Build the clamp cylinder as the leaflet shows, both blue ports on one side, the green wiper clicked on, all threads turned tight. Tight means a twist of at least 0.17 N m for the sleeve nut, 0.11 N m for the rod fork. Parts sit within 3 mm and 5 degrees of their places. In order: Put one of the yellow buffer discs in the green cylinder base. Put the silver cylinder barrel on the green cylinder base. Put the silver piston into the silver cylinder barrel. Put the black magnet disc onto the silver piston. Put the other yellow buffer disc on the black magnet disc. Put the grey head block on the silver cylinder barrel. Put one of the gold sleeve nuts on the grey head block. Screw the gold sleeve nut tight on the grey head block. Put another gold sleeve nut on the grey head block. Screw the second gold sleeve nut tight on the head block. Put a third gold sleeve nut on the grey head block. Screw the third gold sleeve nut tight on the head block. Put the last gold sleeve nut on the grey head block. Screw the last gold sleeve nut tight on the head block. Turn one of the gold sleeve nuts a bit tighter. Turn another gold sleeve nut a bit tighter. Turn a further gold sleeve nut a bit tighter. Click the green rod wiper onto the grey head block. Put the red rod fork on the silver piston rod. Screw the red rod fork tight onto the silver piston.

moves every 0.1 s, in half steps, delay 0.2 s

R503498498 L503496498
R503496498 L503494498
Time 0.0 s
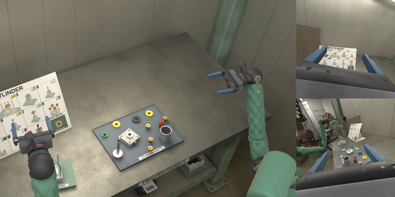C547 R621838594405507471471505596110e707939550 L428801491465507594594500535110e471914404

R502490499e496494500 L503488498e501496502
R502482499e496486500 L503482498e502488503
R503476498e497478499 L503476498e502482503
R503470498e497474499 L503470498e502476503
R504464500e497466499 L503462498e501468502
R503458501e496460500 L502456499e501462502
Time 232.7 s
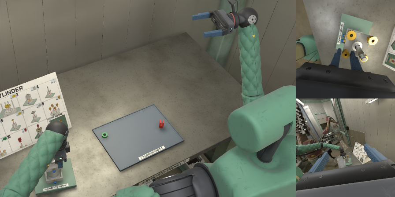C547 R582743579405507471471506596110e669844535 L451877496501600500451500587028e424801374

L503498499499390502500
L503496499500390500500
L501496498500388500500
L503496499500388500500e509526508
L503498499500390500500
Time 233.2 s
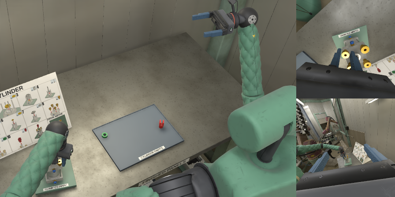C547 R582743579405507471471506596110e669844535 L451877496501600500400501492028e427806372

L503496499500388500500
L501496498499386502500
L501496498499390502500
L504498498500386500500
L504498498502386501500
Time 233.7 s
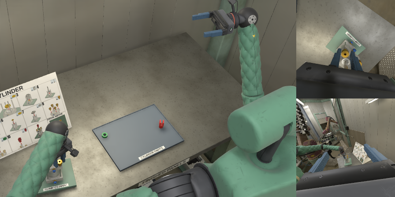C547 R582743579405507471471506596110e669844535 L451877496500600500447500415028e429812372

L501496498500386500500
L503496499500382500500
L503496499499392502472
L504498498499432502500
L501496498
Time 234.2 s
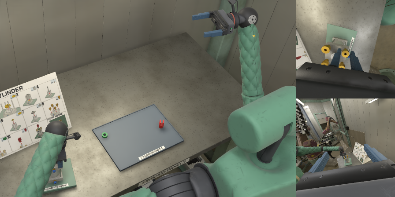C547 R582743579405507471471506596110e669844535 L451877496500600500554500416027e435822370

hold
hold
hold
L502498497500548500500
L502498497500598500500
L502498497500618500500
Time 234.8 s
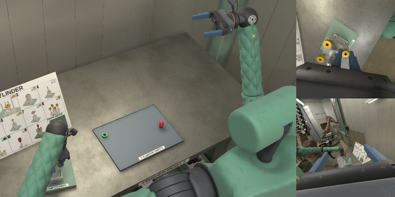C547 R582743579405507471471506596110e669844535 L451877496500600500547500412021e435822370

L502498497500618500500
L503498495500618500500
L503498495499614502500
L503498495499616502500
L503498495500614500500
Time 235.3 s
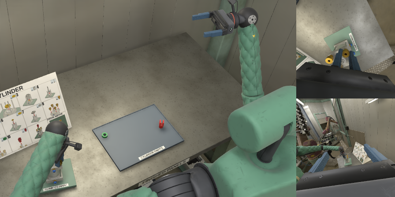C547 R582743579405507471471506596110e669844535 L451877497500600500437500422021e430812371

L503498495500614500500
L502498494500614500500
L502498494499614502500
L502498494499614502500
L502498494499612502500
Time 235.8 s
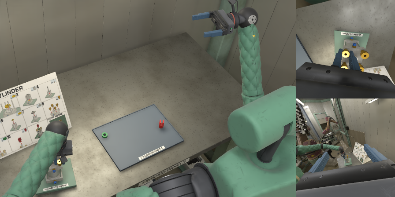C547 R582743579405507471471506596110e669844535 L451877497500600501401500516021e426806373

L502498494499612502500
L502498494499612502500
L501496496499612502500
L501496496499614502500
L501496496499616502500
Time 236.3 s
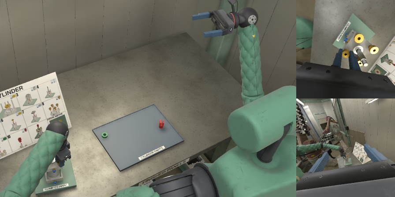C547 R582743579405507471471505596110e669844535 L451877496500600501452500588021e424801374

L502498497499614502500
L503498495500616500500
L503496495500614500500
L502496494500618500500
L501496496500612500500
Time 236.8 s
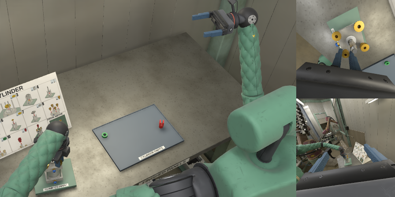C547 R582743579405507471471506596110e669844535 L451877496500600500552500585022e423797375

L501496496500612500500
L501496496500606500500e496492517
L499496497500568500500
hold
hold
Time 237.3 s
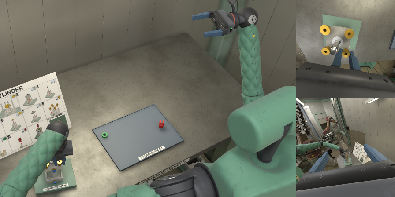C547 R582743579405507471471505596110e669844535 L451877496501600500599499513022e422794376

hold
L501496498501502503510
L501496498501502503507
hold
L501496498500502500500
hold
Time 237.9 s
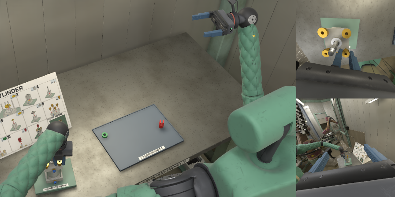C547 R582743579405507471471506596110e669844535 L451877496500600500599500510028e422794376

hold
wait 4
L502498501
hold
hold
hold
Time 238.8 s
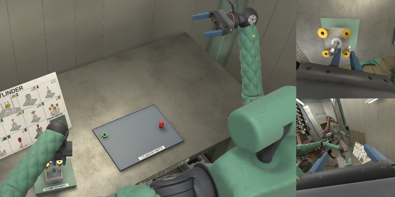C547 R582743579405507471471506596110e669844535 L451877496500600500600500510028e422794376

L503482499
L503462499
L503436499500498500500
L502412497500496500500
L501396498500486500500
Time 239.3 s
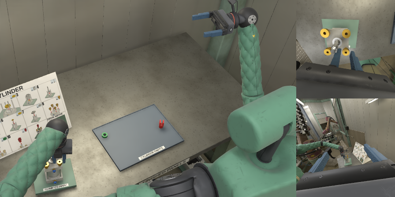C547 R582743579405507471471506596110e669844535 L451870496500600500599500510028e421791375

L500392500500476500500
L496390502500460500500
L496394502500444500500
L495400504498420499500
L492406505498400499500
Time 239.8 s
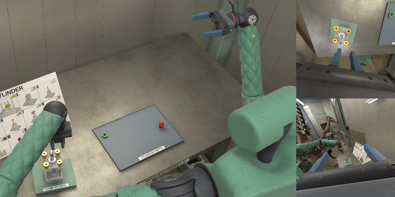C547 R582743579405507471471505596110e669844535 L450843497500600501592500539028e419783374

L490424505500392500500
L490438505500386500500
L490454505500386500500e499504523
L488462507499384502500e499508523
L490472505498386499500e501512524
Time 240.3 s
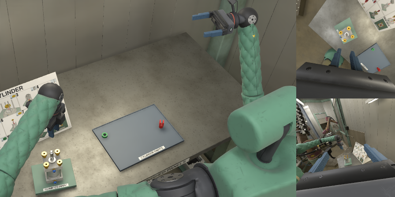C547 R582743579405507471471506596110e669844535 L446823499500600500507500600028e419780375

L490480505500386500500e500510522
L490484505500386500500e501514520
L491486506500386500500e501518520
L491490506500384500500e501516520
L490494505500384500500
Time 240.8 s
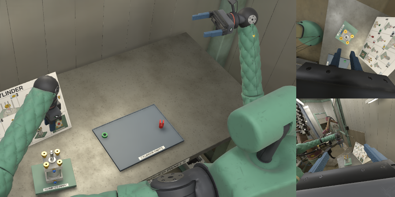C547 R582743579405507471471505596110e669844535 L443819500500600500423500564028e419781377

L490494505500386500500
L490496505500384500500
L490500505500384500500
L490508505500386500500
L490514505500386500500
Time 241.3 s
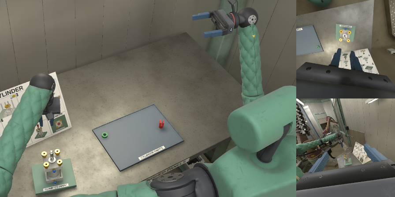C547 R582743579405507471471506596110e669844535 L439819502500600500407500463028e419783378

L490520505500384500500
L491532503500386500500
L492542505500388500500
L492546505499402502500
L493548503499422502500e506526513
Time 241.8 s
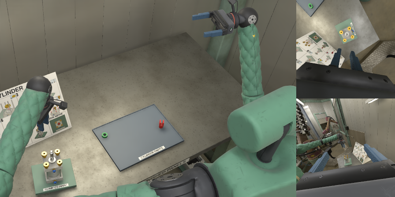C547 R582743579405507471471506596110e669844535 L436827504501600500487500401028e420788379

L496548502502438501500
L496548502502450501500
L500548500500460500500
L500548500500466500500
L498548499500472500500
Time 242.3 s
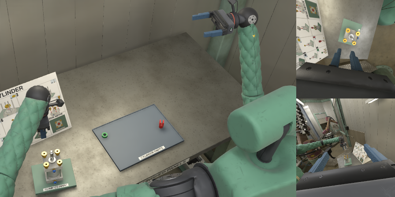C547 R582743579405507471471505596110e669844535 L434841505500600500542500409028e421792379

L498550499500478500500
L500550500502482501500
L503550499502484501500
L503548499500488500500
L500548500500492500500
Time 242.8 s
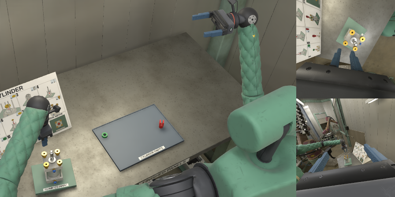C547 R582743579405507471471506596110e669844535 L433855505500600500560500420028e423798379

L501550498502494501500
L503548499501496503500
L503548499
L503548499500498500500
L502540497
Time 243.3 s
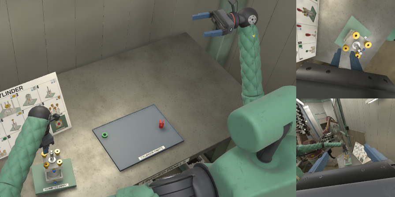C547 R582743579405507471471505596110e669844535 L433870506500600500564500423028e425803379

L502530497500500500472e505514515
L502516497e503510514
hold
L503496499
hold
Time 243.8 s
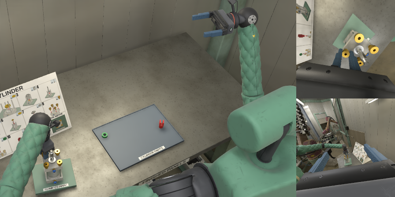C547 R582743579405507471471505596110e669844535 L433877505500600500565500424021e426805380

hold
L503496499500546500500
L503496499500592500500
L503496499500608500500
L504496498500612500500
L504496498500612500500
L504496498500612500500
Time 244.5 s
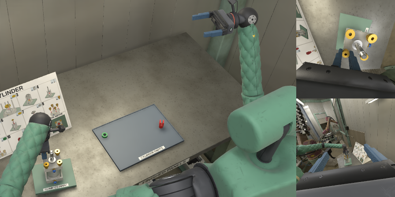C547 R582743579405507471471506596110e669844535 L433877506500600500506500400021e424803380

L504496498500610500500e495488516
L504496498500610500500
L502496497500612500500
L502496497500614500500
L502496497500610500500
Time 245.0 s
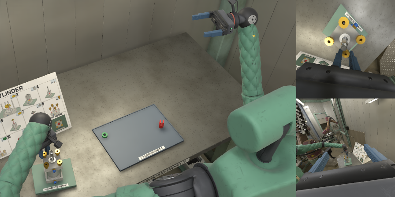C547 R582743579405507471471505596110e669844535 L433877506500600500411500453021e423798381

L502496497500610500500
L502496497500612500500
L502496497499614502500
L501496498499614502500
L501496498500612500500
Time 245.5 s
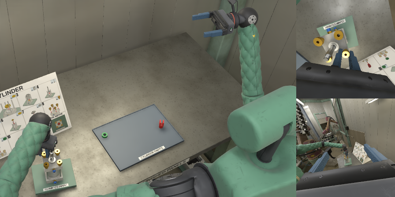C547 R582743579405507471471506596110e669844535 L433877506500600500415500553021e422796382

L501496498500614500500e497494515
L501496498500614500500
L503496499500612500500
L504496498500614500500
L504496498500614500500
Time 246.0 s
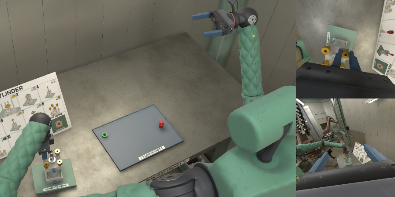C547 R582743579405507471471505596110e669844535 L433877506500600500491500600021e421793382

L502496497500612500500
L501496498500610500500
L501496498500614500500e499498516
L501496498502608501500
L501496498502576501500
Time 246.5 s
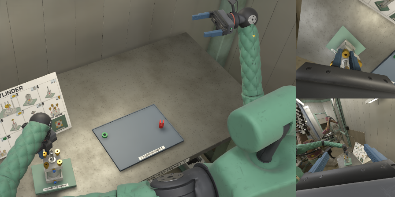C547 R582743579405507471471506596110e669844535 L433877506500600500581500558022e420791383

L502496497500532500500
hold
L501496498
L501496498500500500510
L501496498500500500508
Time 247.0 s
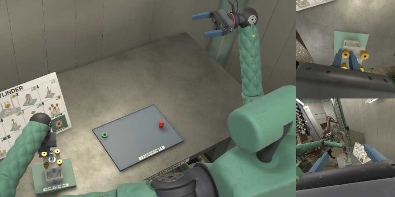C547 R582743579405507471471506596110e669844535 L433877506500600500598500517021e420790383

hold
hold
hold
hold
L503484499
L504468498
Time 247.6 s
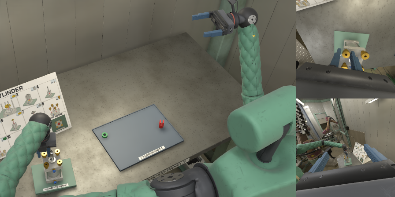C547 R582743579405507471471506596110e669844535 L433877505500600500599500517029e420790383

L504444498500496500500
L503428499500488500500
L503434495499454502500
L504450491499418502500
L505468489500400500500e499496502
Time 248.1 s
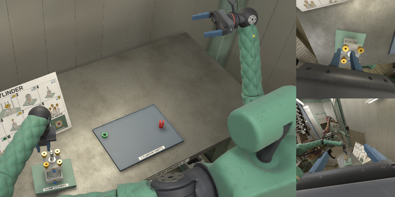C547 R582743579405507471471505596110e669844535 L433863505500600500592500540029e419785381

L505476489500396500500
L504482491500396500500
L505484489500396500500
L505486489500398500500
L505488489500396500500
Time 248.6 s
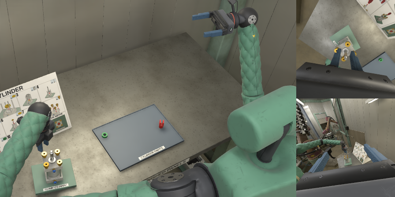C547 R582743579405507471471506596110e669844535 L434858503500600500528500596029e419783378

L507488490500396500500
L507488490500396500500e500504507
L505490489500394500500
L505490489500396500500
L507492490500396500500
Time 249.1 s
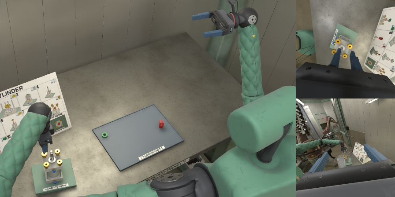C547 R582743579405507471471506596110e669844535 L435856500500600500437500577029e419782375

L507490490500396500500
L505492489500396500500
L505492489500396500500
L504492491500396500500
L505494489500394500500e501506506
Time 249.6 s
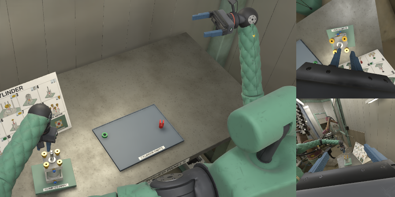C547 R582743579405507471471505596110e669844535 L436855498500600500400500491029e419783373

L506496487500394500500e501504503
L507494490500396500500e501508506
L507498490500398500500e501510506
L504498491500396500500
L505502489500396500500
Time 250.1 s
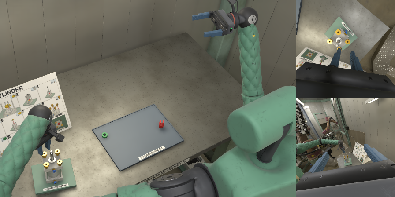C547 R582743579405507471471505596110e669844535 L436854495500600500452500412029e419781370

L505506489500394500500
L505514489500398500500
L505522492502406501500
L505532492502430501500
L504538493500460500500
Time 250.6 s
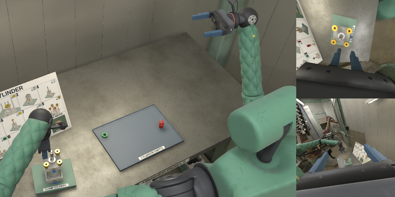C547 R582743579405507471471505596110e669844535 L437858493500600500542500409029e420783368

L502544497500482500500
L503544499500494500500
L504544498
L503542499
L503534499e503522517
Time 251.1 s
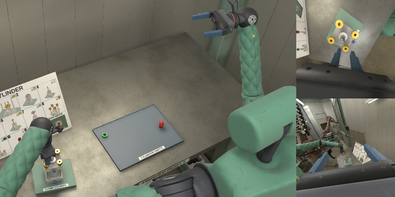C547 R582743579405507471471506596110e669844535 L437870492500600500559500419029e421788369

L504528498500500500471e502516516
Le502514516
L503502499
hold
hold
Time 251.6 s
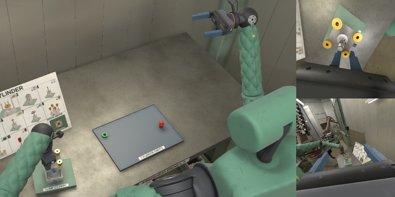C547 R582743579405507471471506596110e669844535 L437877492500600500559500419021e421789370

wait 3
L501498498502546501500
L501498498502594501500
L501498498500612500500
L503498499500610500500
L503496499500612500500
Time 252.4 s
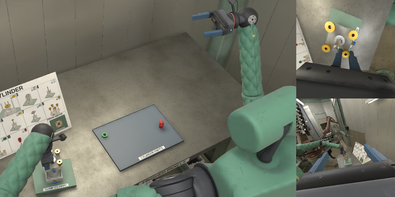C547 R582743579405507471471506596110e669844535 L437877492500600500519500402021e421789370

L502496497500614500500
L502496497500612500500
L502496497500610500500e497498515
L502496497500610500500
L502496497500612500500
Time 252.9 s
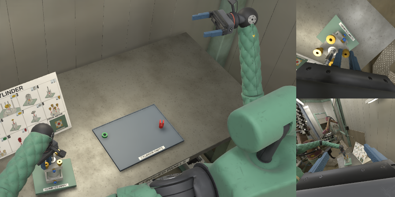C547 R582743579405507471471506596110e669844535 L437877492500600500419500442021e421787371

L502496497500612500500
L502496497500612500500
L501496496500610500500
L501496496500612500500
L501496496500612500500
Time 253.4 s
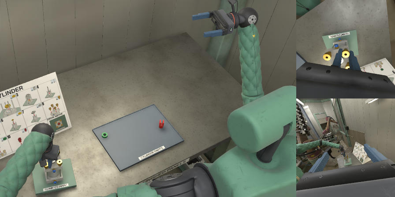C547 R582743579405507471471506596110e669844535 L438877492500600500405500531021e420786372

L499496497500612500500e498500513
L501496498500612500500
L503496499500612500500
L504496498500614500500
L504496498500612500500
